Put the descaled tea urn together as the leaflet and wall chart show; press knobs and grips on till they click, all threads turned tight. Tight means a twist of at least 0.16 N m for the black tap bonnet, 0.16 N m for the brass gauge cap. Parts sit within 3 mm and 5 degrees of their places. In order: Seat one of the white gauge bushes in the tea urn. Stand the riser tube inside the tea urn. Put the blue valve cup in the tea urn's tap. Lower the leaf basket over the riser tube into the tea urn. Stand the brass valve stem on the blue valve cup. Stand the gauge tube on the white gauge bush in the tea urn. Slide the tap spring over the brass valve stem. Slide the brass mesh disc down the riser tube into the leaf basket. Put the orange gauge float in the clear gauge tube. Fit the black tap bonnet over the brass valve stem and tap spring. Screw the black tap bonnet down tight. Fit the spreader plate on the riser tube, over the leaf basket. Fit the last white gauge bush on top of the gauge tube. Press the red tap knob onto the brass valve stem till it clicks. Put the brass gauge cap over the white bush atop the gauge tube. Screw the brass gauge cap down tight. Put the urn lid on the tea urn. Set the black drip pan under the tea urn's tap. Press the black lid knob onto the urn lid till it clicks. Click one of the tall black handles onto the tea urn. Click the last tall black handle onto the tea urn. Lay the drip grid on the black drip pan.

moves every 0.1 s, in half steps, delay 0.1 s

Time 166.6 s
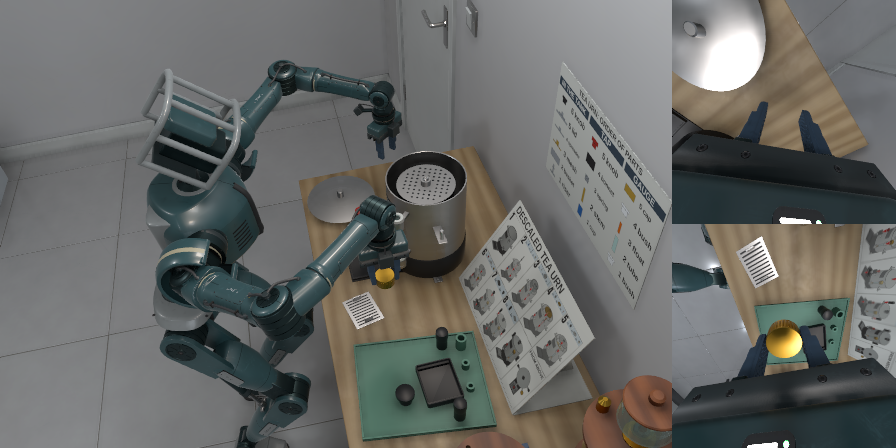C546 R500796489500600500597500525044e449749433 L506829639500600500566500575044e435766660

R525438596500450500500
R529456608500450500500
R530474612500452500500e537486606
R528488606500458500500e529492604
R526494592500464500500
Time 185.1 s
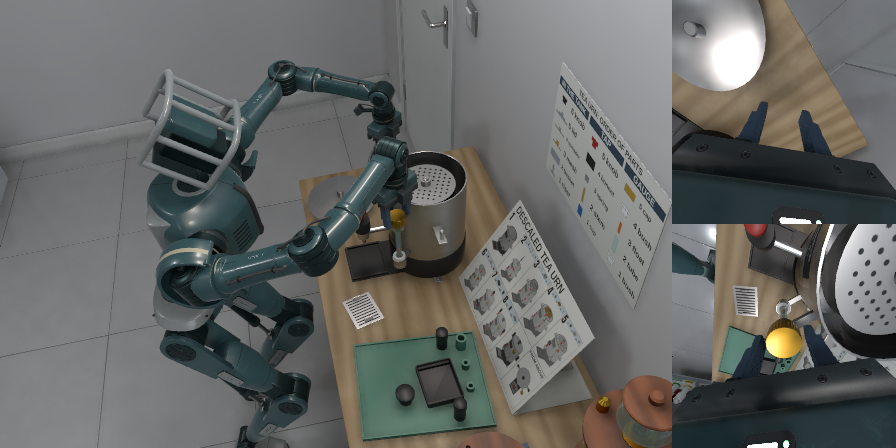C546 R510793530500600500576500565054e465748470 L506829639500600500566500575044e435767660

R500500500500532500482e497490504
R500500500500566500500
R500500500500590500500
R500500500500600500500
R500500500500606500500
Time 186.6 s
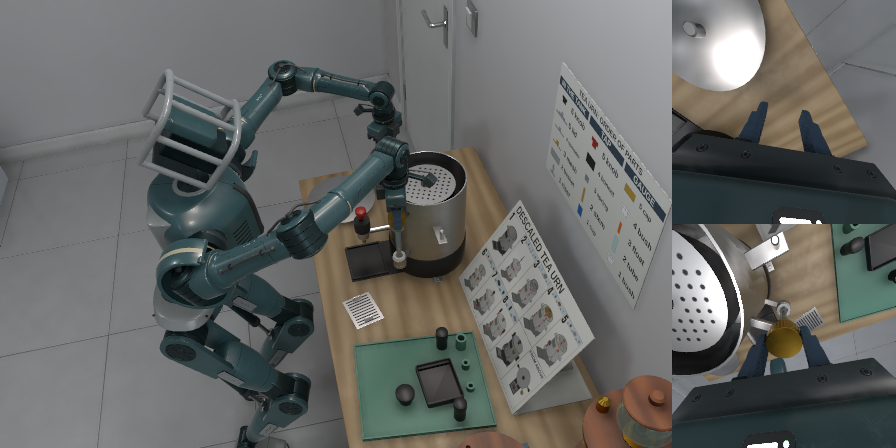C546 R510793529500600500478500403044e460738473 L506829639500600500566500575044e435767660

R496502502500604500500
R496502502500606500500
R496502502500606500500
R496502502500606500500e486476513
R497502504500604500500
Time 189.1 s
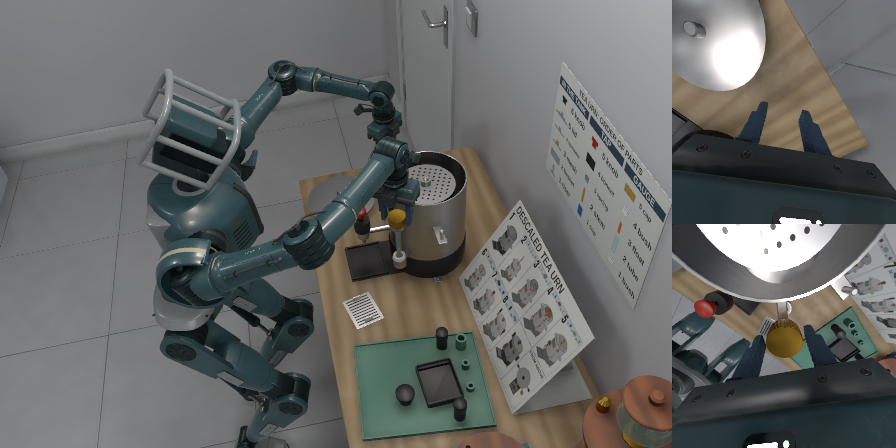C546 R510793530500600500597500476054e463744471 L506829639500600500566500575044e435766660

R500502500500394500500
R500500500500396500500
R500500500498404501500
R500500500500420500500
R501500502500452500500
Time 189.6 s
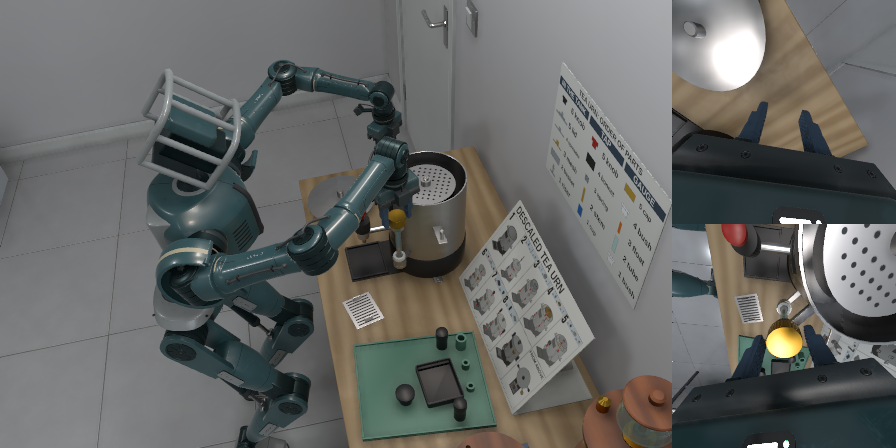C546 R510793529500600500584500554054e465748470 L506829639500600500566500575044e435767660

R500500500500482500500
hold
hold
R500500500500534500482e496490502
R500500500500568500500
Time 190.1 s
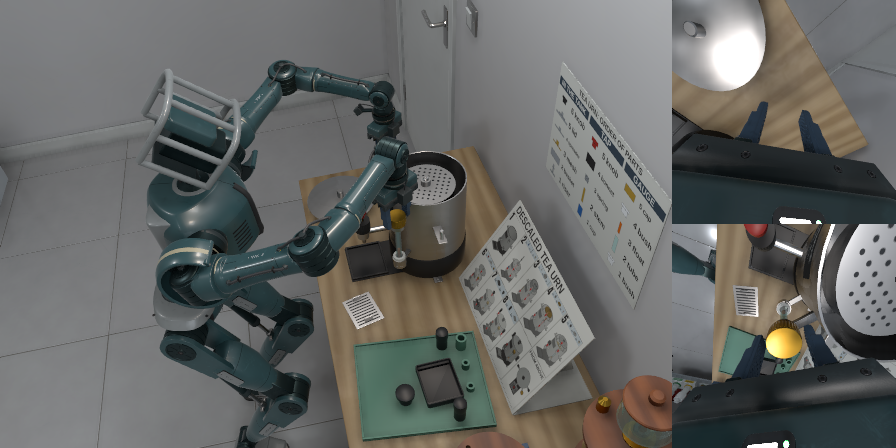C546 R510793530500600500577500564054e465749470 L506829639500600500566500575044e435767660

R500500500500590500500
R500500500500602500500
R500500500500608500500
R500500500500610500500
R500500500500608500490e491480504
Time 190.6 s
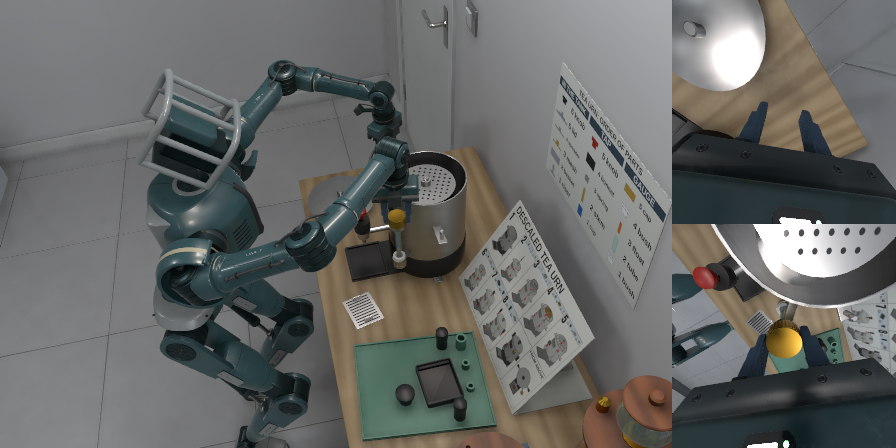C546 R510793530500600500596500473044e464745471 L506829639500600500566500575044e435766660

R500500500500608500500
R498500501500608500500
R498500501499610498500
R498500501499610498500
R498500501499606498500
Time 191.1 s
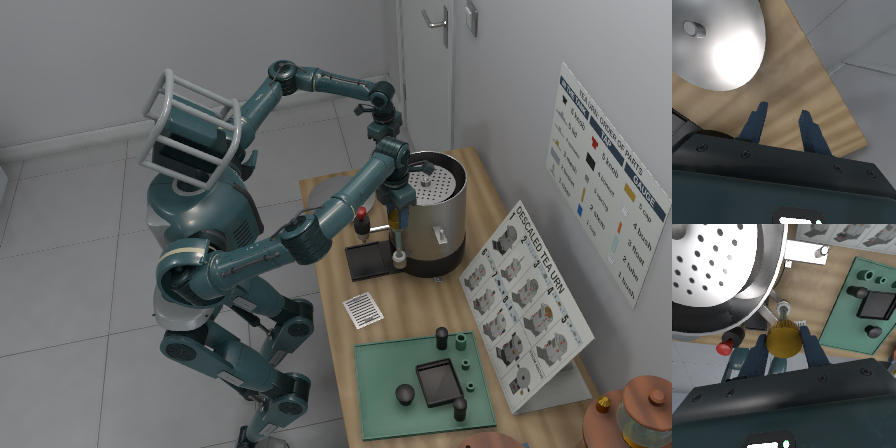C546 R510793529499600500540500408044e462741472 L506829639500600500566500575044e435766660

R498500501499596498500
R498500501499584498500e490482507
R498500501499566498500
R498500501499552498500
R498500501500544500500
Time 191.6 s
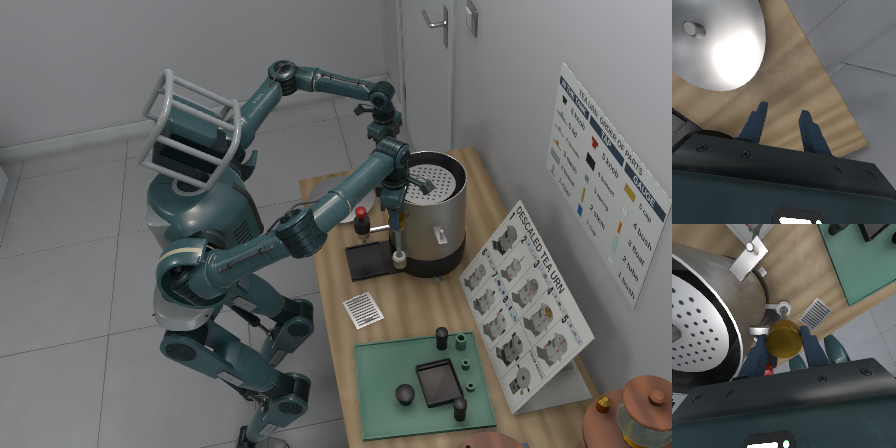C546 R510793529500600500466500406044e460738473 L506829639500600500566500575044e435767660

R498500501500544500500
R498500501499542498500
R498500501500542500500
R498500501500542500500
R498500501500544500500
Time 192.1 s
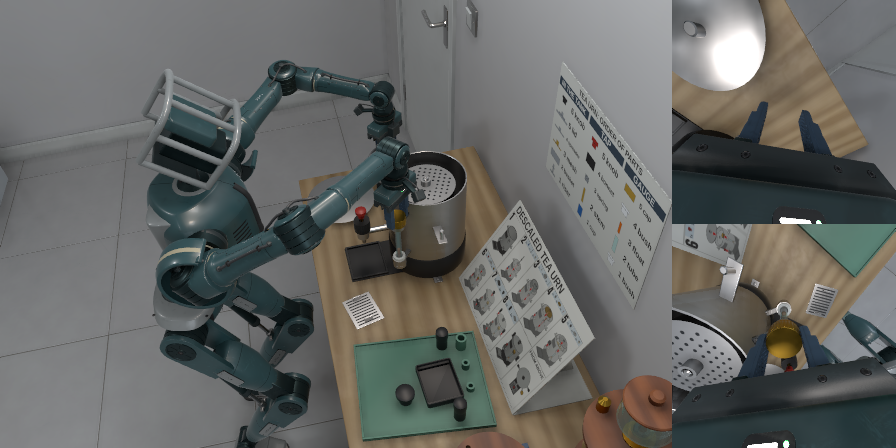C546 R510793529500600500432500426044e459736474 L506829639500600500566500575044e435767660

R499500503500544500500
R499500503500542500500
R499500503500542500500
R499500503500544500500
R499500503500544500500e491486509
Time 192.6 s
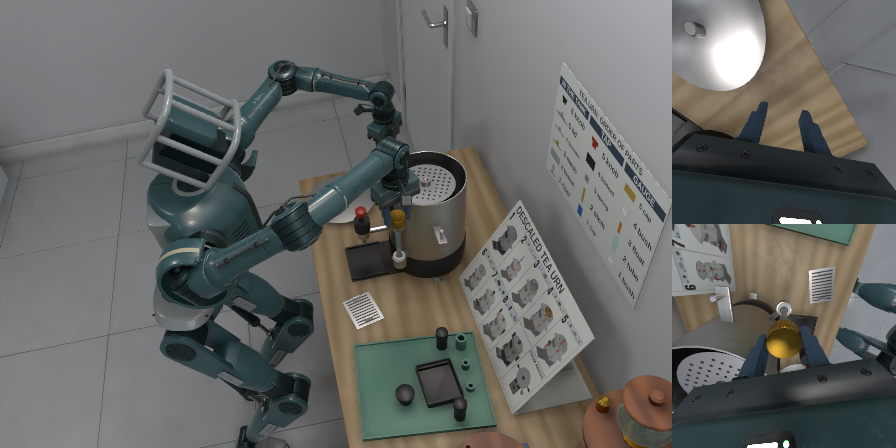C546 R510793529500600500410500457044e458734475 L506829639500600500566500575044e435767660

R499500503500542500500
R500500500500494500500
hold
hold
hold
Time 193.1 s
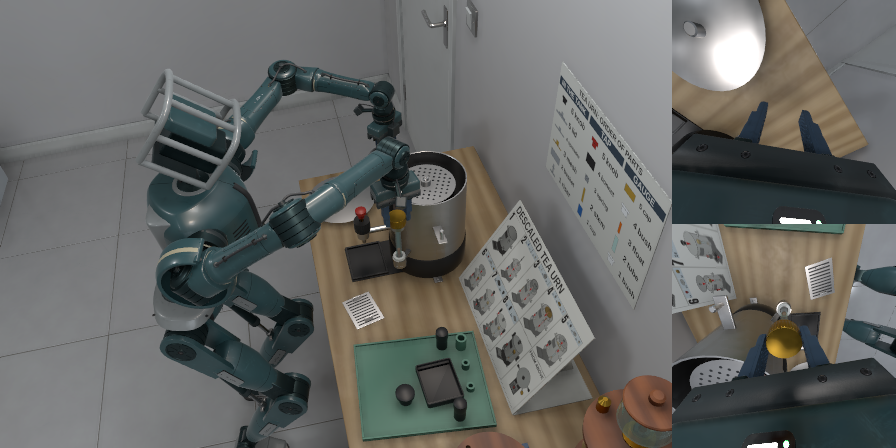C546 R510793529500600500406500467044e457733476 L506829639500600500566500575044e435766660

hold
R500500500500498500512
hold
hold
R500500500
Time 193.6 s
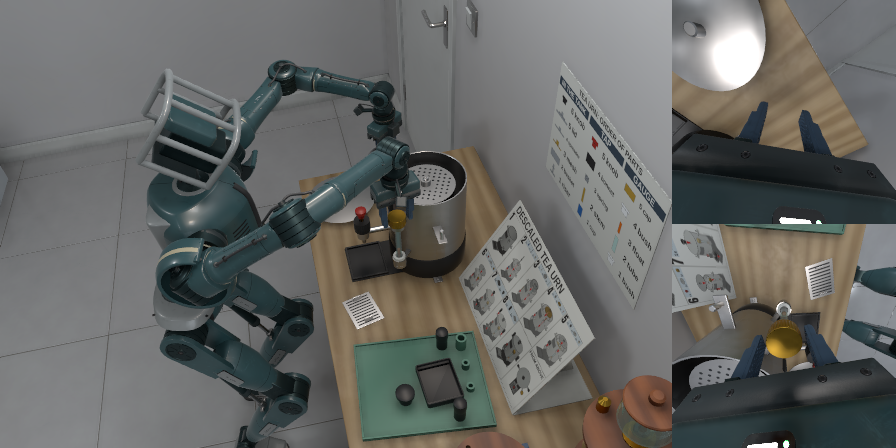C546 R510793529500600500406500466056e457733476 L506829639500600500566500575044e435766660

R500498500
R500486500
R497470499
R482454491
R461448478503498501500
